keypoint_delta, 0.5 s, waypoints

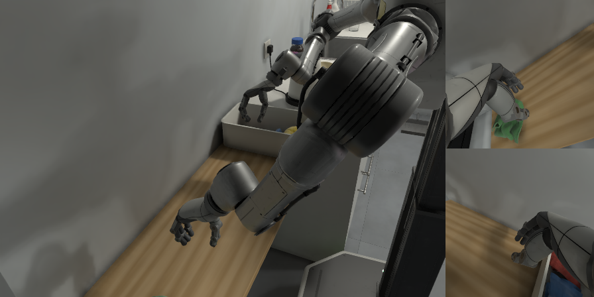R 76 596 1125, -11 88 -46, -97 2 25, 28, tips 15 29 134, 25 73 136, 6 72 135, -11 73 131. L -93 635 594, 0 100 0, 93 0 -38, 49, tips 13 -18 134, 25 -83 136, 7 -84 136, -11 -84 131. Camera 818, -3 54 84, 100 6 0

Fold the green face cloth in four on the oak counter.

R391555395508406411514405394t500500500i500500500r500500500 L500500500504500498496500502t500500500i500500500m500500500r500500500
